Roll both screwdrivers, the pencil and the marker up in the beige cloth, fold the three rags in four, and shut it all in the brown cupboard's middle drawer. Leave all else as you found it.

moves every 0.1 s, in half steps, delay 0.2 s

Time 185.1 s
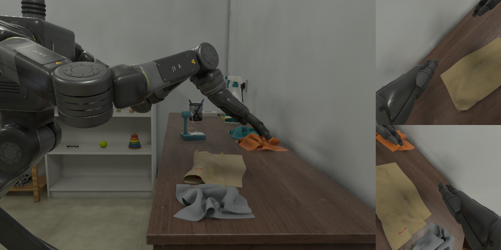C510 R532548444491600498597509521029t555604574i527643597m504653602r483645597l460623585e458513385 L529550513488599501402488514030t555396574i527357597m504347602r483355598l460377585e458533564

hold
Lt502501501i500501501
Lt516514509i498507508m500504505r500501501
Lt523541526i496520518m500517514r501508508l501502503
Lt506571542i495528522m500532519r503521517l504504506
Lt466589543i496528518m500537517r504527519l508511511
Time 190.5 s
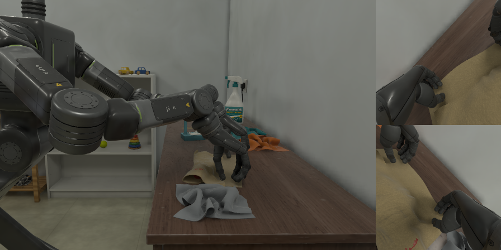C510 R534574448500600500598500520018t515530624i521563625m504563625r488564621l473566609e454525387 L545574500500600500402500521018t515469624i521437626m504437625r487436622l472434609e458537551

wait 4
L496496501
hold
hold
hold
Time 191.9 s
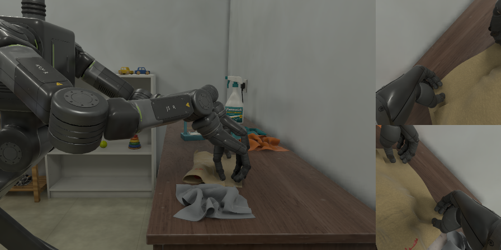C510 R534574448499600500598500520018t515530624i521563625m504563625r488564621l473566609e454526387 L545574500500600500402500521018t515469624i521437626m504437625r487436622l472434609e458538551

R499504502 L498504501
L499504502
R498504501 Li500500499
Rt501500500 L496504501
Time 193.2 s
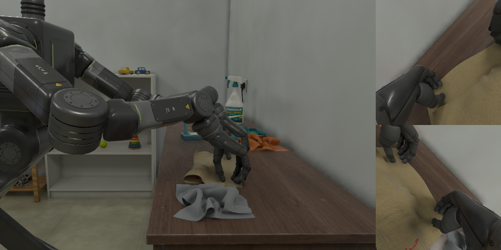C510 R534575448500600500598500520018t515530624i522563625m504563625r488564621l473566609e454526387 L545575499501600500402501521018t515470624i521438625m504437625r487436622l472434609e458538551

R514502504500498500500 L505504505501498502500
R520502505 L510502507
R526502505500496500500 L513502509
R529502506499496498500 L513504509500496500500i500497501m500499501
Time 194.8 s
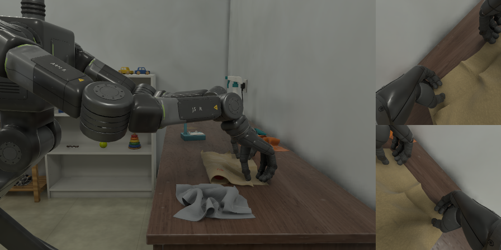C510 R553575452499600500596501529019t515530625i521564625m504563625r488564621l473566609e464523402 L555575503500600500401500515019t515470624i521435625m504436625r487436622l472434609e462532546

R531502506500496500500 L513504509t501486496i499506498m500504499l500503500
R531502506 L513502509500496500500t500494498i500503499r500502500l500502500
R528502504499496498500 L513502509t499511503i500495502m500496502r500496500l500496500
R526502505499496498500 L513500509500496500500i501493503
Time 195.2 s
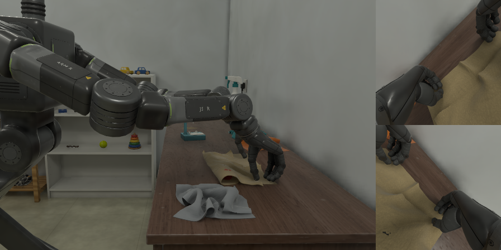C510 R559575453499600500595501531017t515531624i521564625m504563625r488564621l473566609e468521408 L557576504500600500401500513000t516457621i521442623m504441623r487441622l472439609e463529544

R524502505t500501500 L510502507i501492503m500493503
R520502505500498500500 L508504506i501493502
R513502502i499500500 L505504505i500494502m499496502
R507502502t500501500 Lm499496501
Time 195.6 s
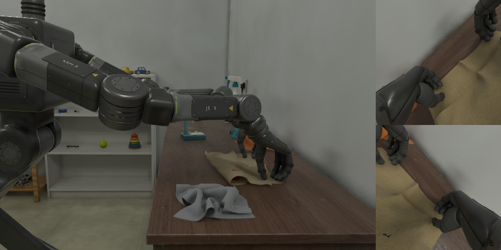C510 R564575454499600500594501533018t515531624i521563625m504563625r488564621l473566609e470519414 L560575505500600500401500512017t515469624i521438625m504437625r487437622l472434609e464527542

Li500495501m499496501
L499506502i500495501
R500502500t500501499i501500500 Lm500498501
hold
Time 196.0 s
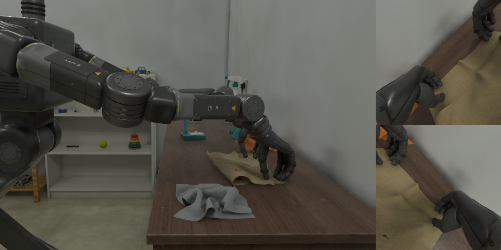C510 R565575454499600500594501533018t515531624i521563625m504563625r488564621l473566609e471519416 L560575505500600500401500512019t515470624i521436626m504435626r487436622l472434609e465526542

Lm500499501
Rt500497500i500503500m500503500r500503500l500503500 Lt500503500i500493500m500496500r500497500l500497500
R498496501t500490500i500510500m500510500r500509500l500509500 L497500503502498501500t500508500i500486500m500489500r500491500l500492500
R498488501t500486500i500514500m500514500r500511500l500511500 L497492503t500511500i500482499m501485500r500490500l500489500
R495476497499498498500t500486500m500513500 L495478504i500484499m501486500r500492500
R492462494t500493500i500503500m500504500 L490464507500498500500i500490499m501493500
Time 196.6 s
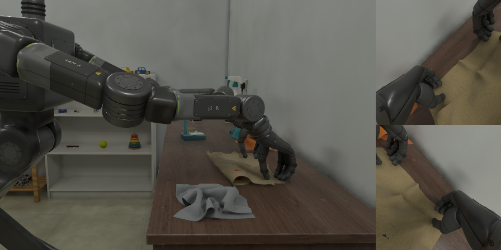C510 R565575454499600500594501533034t515523624i521572625m504572625r488571622l472574609e471519415 L560575505500600500401500511035t515476624i521426625m504426626r487429622l472427609e465526542

R485458484t500500501m500499500 L477458513500496500500i500503500m500502500
R479462477i500498500m500497500 L462464519500494500500i500508501m499506500
R477470471t500503500m500498500 L457470525500494500500
R478476473502500499500 L459476524500494500500
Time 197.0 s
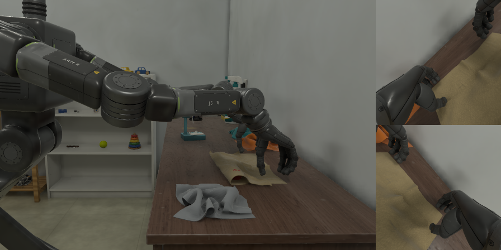C510 R564569452500600500594500534044t515517624i521575625m504576625r488575622l472577609e469518409 L558569507500600501400499509046t515481624i521419625m505421626r487425622l472423609e463529547

R484482480 L472482518i500502500m500501500
R488488487 L481488512
L490494507501498502500
hold
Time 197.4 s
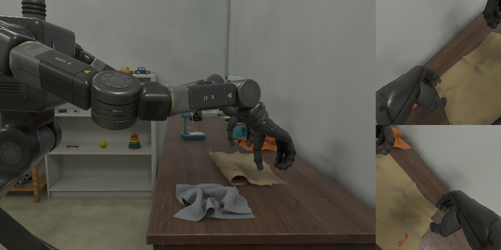C510 R560565447501600500594499534041t515519624i521575625m504575625r488575622l472577609e467518403 L551565511500600501400500506041t515481624i521425626m504425625r487425622l472423609e461532553

hold
hold
R496498501500502500500t500504500i500496500m500495500r500495500l500496500 L498498499t500495500i500504500m500505500r500504500l501505500
R496498501500508500500
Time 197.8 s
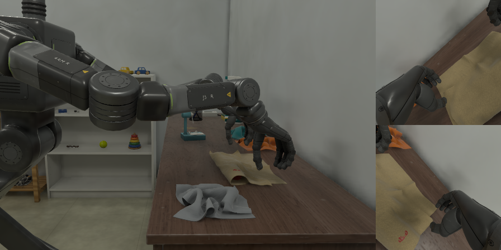C510 R560564446501600500594499534041t515519624i521575625m504575625r488575622l472577609e467518402 L551565512499600501400499505041t515481624i521426625m504425625r487425622l472423609e461532553

R493502498500514500500t500504500i500495500m500495500r500495500l500496500 L498500499499500498500t500497500i500502500m500501500
R493504498499522498500t500504500i500496500m500496500r500496500l500496500 L498504499t501490498i500506499m500502499l500501500
R491506496499528498500 L495506497t500498500i500502500m500501500
R489506497499532498500t500505499i500498499r500499500 L495506497498502499500t500492498i500505499m500504499
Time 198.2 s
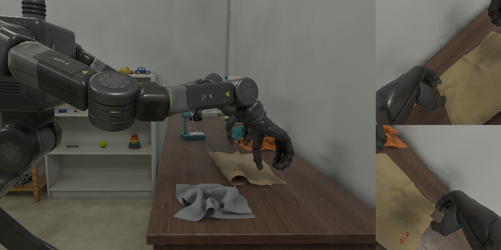C510 R559565446501600500597499526031t515524624i521569625m504569625r488569622l472572609e466519401 L551565511500600501400500505031t515476624i521430625m504429625r487429622l473428609e460533553

R489508497499532498500t500501500i500499500 L495506497t499504501i500498500m500500501
R489508497499532498500t500505499i500497500m500498500 L495506497499500498500m500499500
R491506496499532498500t501514497i499493499m500496499e502502506 L495506497499500498500t500505501
R489506497500534500500t500501500i499500500m499500500 L495508497
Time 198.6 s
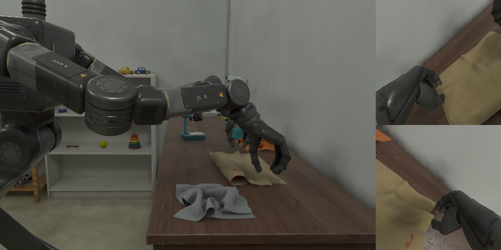C510 R558567445502600500600498505025t515527624i521567625m504567625r488568622l472570609e465521401 L550567510500600500400500505028t515474624i521431625m504431625r487429622l473428609e460534553

R491510496500530500500t499495501i500503500m500502500 L496508499499500498500
R491514498500524500500 L497510497499500498500
R493516498499514498500 L498512499
R493518498 L498514499
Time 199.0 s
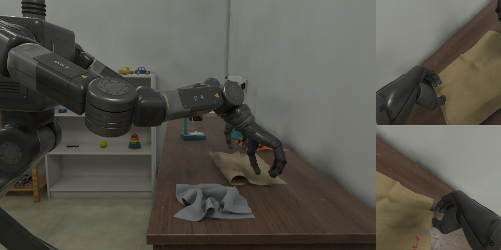C510 R556570444502600500599498484025t515527624i521567625m504567625r488568622l472570609e465522402 L550569509502600500400502506031t515476624i521431625m504430625r487429622l473428609e459535553

R496514499 L498512501
R498508501 L498506501
R498502501
hold
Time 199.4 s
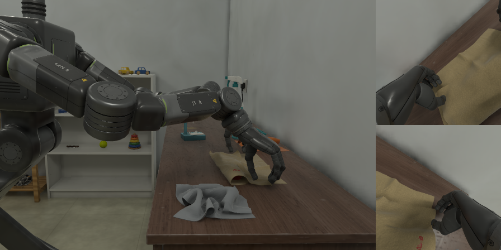C510 R556572444503600500598497482026t515526624i521568625m504567625r488568622l472570609e465523403 L550571509502600500400502506031t515476624i521431625m504430625r487429622l473428609e458536553

hold
R498498501 L498500501
R498500501 L496502501
R496502501 L496504501
R496502501 L496506501
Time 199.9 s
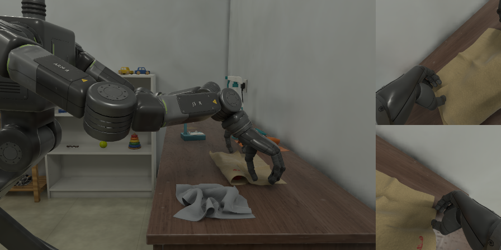C510 R556573444503600499598497482026t515526624i521568625m504567625r488568622l472570609e465523403 L550572509502600500400502506031t515476624i521431625m504430625r487429622l473428609e458536553

R496502501501500502500 L496508501
R498504501 L496508501
L496506501
Rt501503500m500499500r500495500l500495500
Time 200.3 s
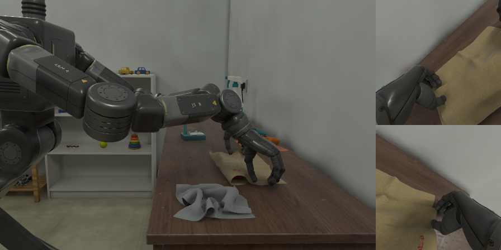C510 R555574444502600500598498482026t515526624i521568625m504567625r488568622l472570609e464524403 L549574509502600500400502506031t515476624i521431625m504430625r487429622l473428609e457537553

Rt501509498i500497499m500498499 L498500501
Rt501514497i500494499m500497499
Rt501510497i500495499l500498500
Rt499492502i500502501m500502501r500504500l500504500
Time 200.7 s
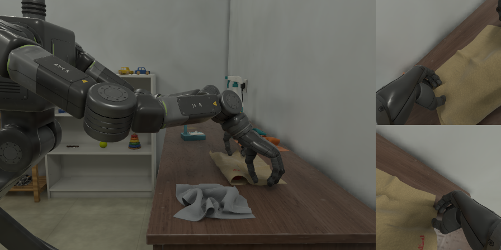C510 R555574444502600500598498482013t516537622i521564624m504565624r488563622l472566609e464524403 L549574509502600500400502506031t515476624i521431625m504430625r487429622l473428609e457537553

Rt499488503
Rr500504500
hold
hold
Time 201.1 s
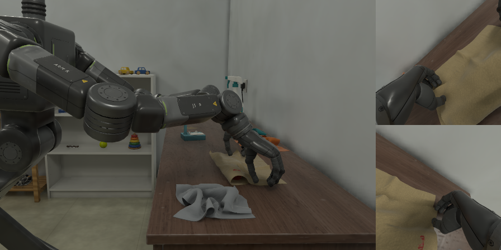C510 R555574444502600500598498482025t515527624i521567625m504567625r488568622l472569609e464524403 L549574509502600500400502506031t515476624i521431625m504430625r487429622l473428609e457537553

R498498501
R498500501
R498502501
R498504501
R498506501
R498506501
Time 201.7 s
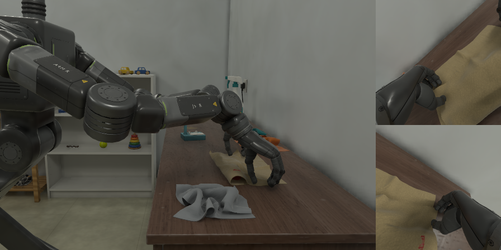C510 R556575444502600500598498482026t515526625i521567625m504567625r488568622l472570609e464524403 L549574509502600500400502506031t515476624i521431625m504430625r487429622l473428609e457537553

hold
R498506501
Rt501500500
hold
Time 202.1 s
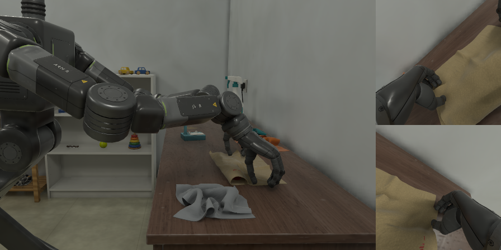C510 R556575444502600500598498482026t514526624i521567625m504567625r488568622l472570609e465524403 L549574509502600500400502506031t515476624i521431625m504430625r487429622l473428609e457537553

R496506501
hold
Rt501503500i500498500m500497500r500497500l500496500
Rt501505500i500496500m500495500r500495500l500495500
Rr500495500l500494500
Rt501505500i500496500m500495500r500495500l501494500
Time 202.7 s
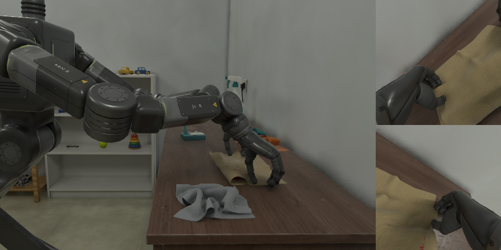C510 R555575444502600500598498482021t515528624i521564625m504564625r488564622l472566609e465524404 L549574509502600500400502506031t515476624i521431625m504430625r487429622l473428609e457537553

Rt500505500i500496500m500495500r500495500l501494500
Ri500496500m500495500r500495500l500494500
Rt500505500i500496500m500495500r500495500l500494500
Rt500506500i500495500m500495500r500495500l500494500
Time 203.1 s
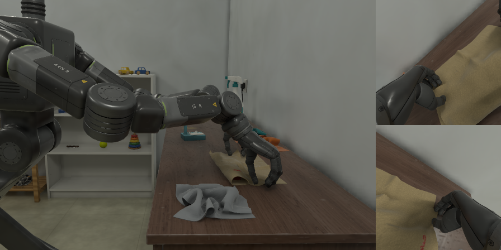C510 R555575444502600500598498483014t515531625i521560625m504559625r488559622l473559609e465524404 L549574509502600499400502506031t515476624i521431625m504430625r487429622l473428609e457537553

R498504499t501506500i500495500m500495500r500495500l500494500
Rt501502500i500495500m500495500r500495500l500494500
Rt501501499i500494500m500495500r500495500
Ri500494500m500495500r500495500
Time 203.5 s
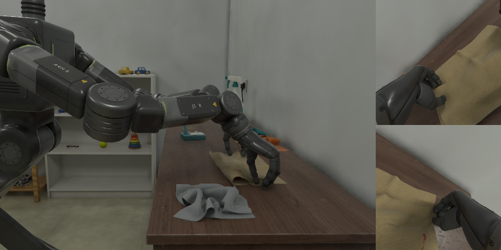C510 R555575444502600500598498483006t515534625i521556626m504553626r488553622l472552610e465524403 L549574509502600499400502506031t515476624i521431625m504430625r487429622l473428609e457537553

Ri500493499m500495500r500495500
Rt500505499i500497499m500500499
Rt501510498i499496498m500499498
R498506501t501514496i499496498m500498498
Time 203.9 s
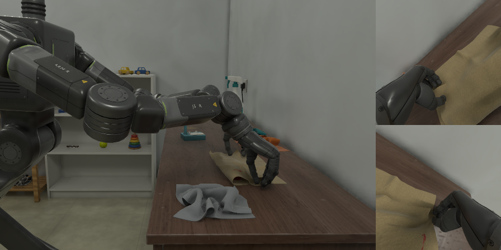C510 R556575444502600500598498483000t515534624i521548625m504548625r487547622l472549610e464524403 L549574509502600500400502506031t515476624i521431625m504430625r487429622l473428609e457537553

Rt501514496
R498506499
hold
R497504497i500496498m500499500
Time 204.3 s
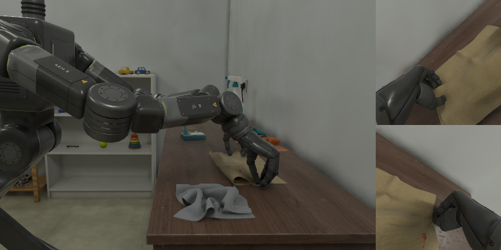C510 R555575444502600500598498483000t514535624i520548625m504546624r488547622l472549610e465524404 L549574509502600500400502506031t515476624i521431625m504430625r487429622l473428609e457537553

hold
R497506497
R497506497t502514496
Rm500499500
R496506495
